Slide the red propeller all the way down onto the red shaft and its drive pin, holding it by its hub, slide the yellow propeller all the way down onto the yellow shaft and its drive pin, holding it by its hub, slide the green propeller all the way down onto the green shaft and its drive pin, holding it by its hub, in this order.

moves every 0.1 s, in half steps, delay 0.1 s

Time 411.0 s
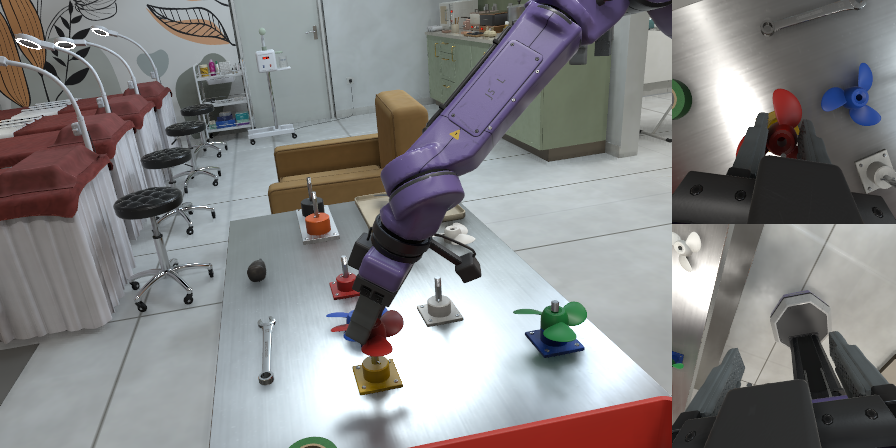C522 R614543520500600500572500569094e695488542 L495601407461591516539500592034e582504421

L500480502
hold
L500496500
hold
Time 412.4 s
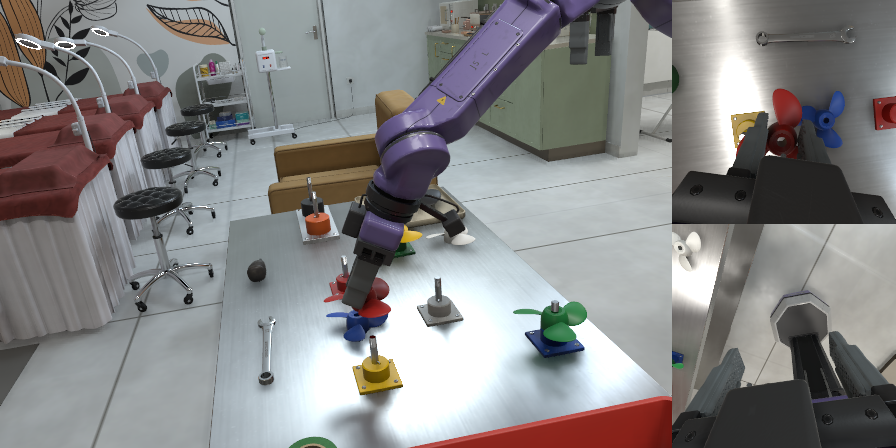C522 R614542520500600500572500569094e695488542 L493596422458591503508500600034e585503444

L490494580500452500500
L490496580500452500500
L492498580500452500500
L492502580500452500500
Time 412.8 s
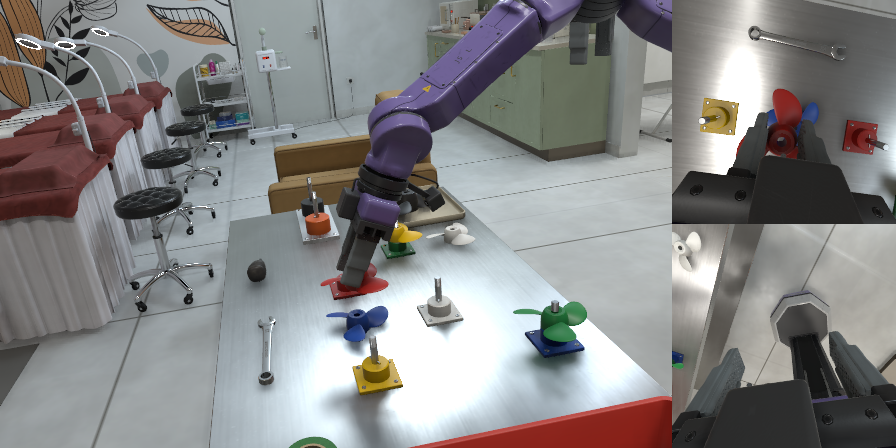C522 R614543520500600500572500569094e695488542 L491595434459591492482500598034e587509460

L492504580500452500500
L493506578500450502500
L495508578500450502500
L495510578500450502500
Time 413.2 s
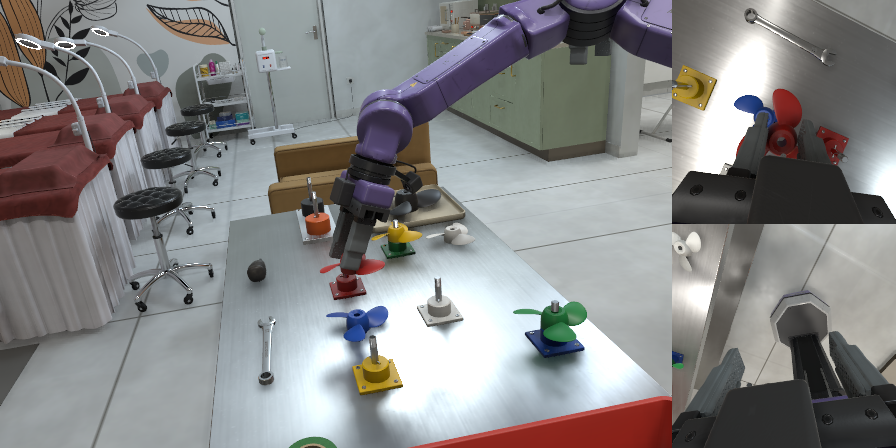C522 R614543520500600500572500569094e695488542 L490596447462591481456500590034e589519470

L495512578500452500500
L493512576500452500500
L494514572500456500500
L496512556500464500500
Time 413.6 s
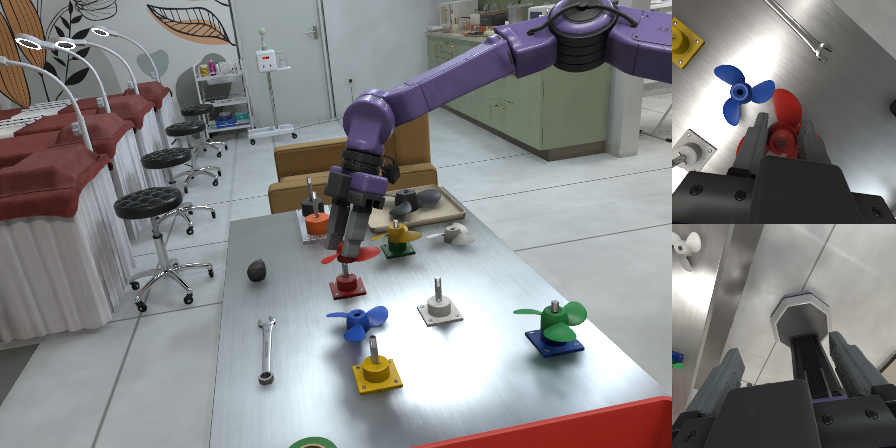C522 R614543520500600500572500569094e695488542 L489598459468591472434500575034e587529473

L499508542502474500500
L500504522502484500500
hold
hold
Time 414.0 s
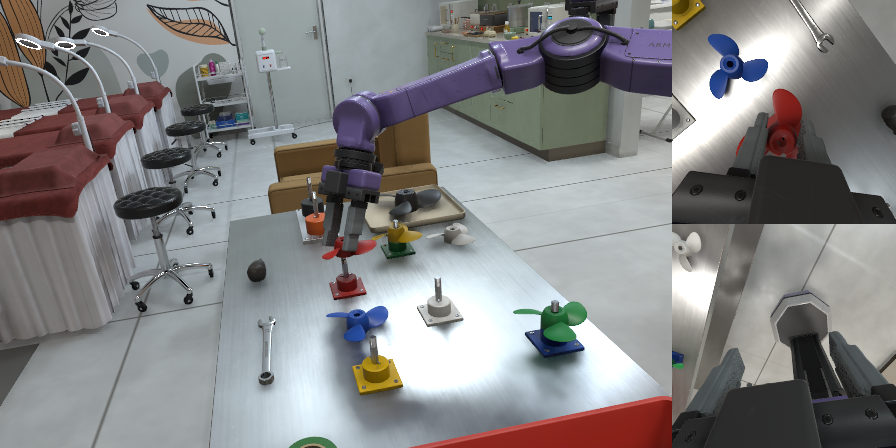C522 R614543520500600500572500569094e695488542 L489599466473591468424500565034e585533471

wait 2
L500500500
L498500502
L498502502
L495506503500498500500
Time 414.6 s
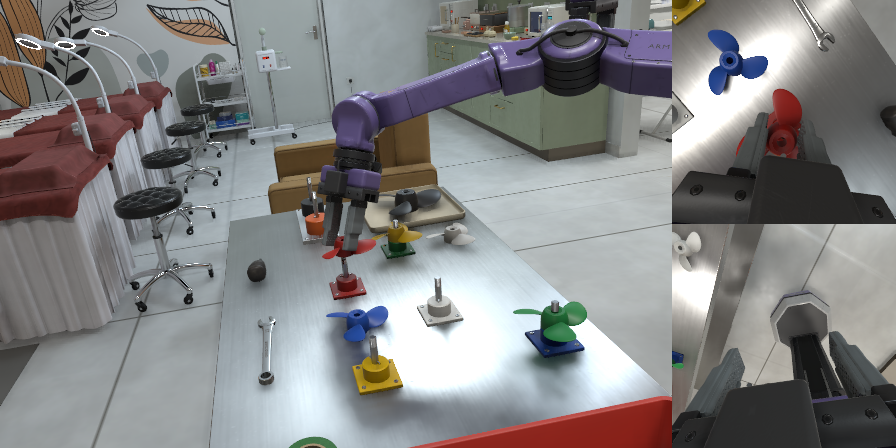C522 R614543520500600500572500569094e695488542 L488599466473591468424500565034e585534471

L495508505
L495510505
L498510502
L500510500
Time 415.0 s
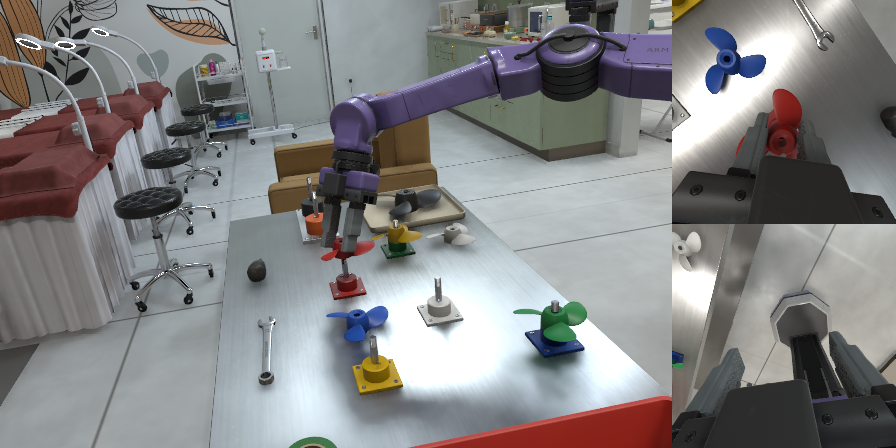C522 R614543520500600500572500569094e695488542 L488601467473591468423500564034e584536469

L500510500
L500510500
L500514500
L500514500
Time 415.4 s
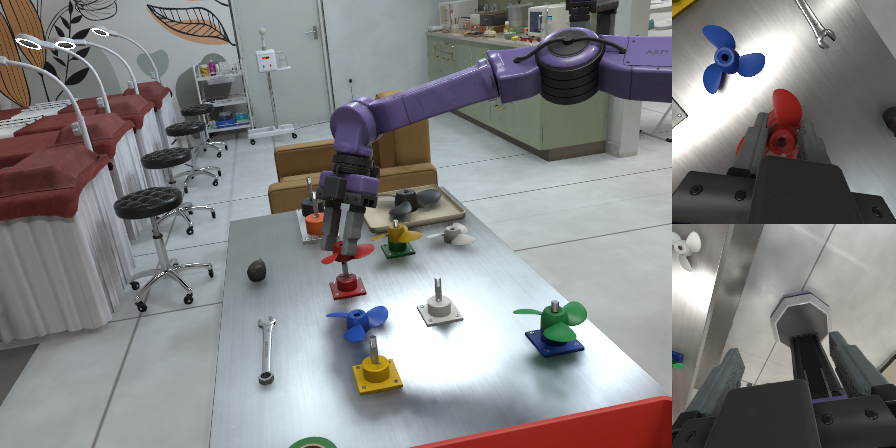C522 R614542520500600500572500569094e695488542 L488602467473591468423500564034e583537469

L500514500
L500514500
L500514500500498502500
L500516500
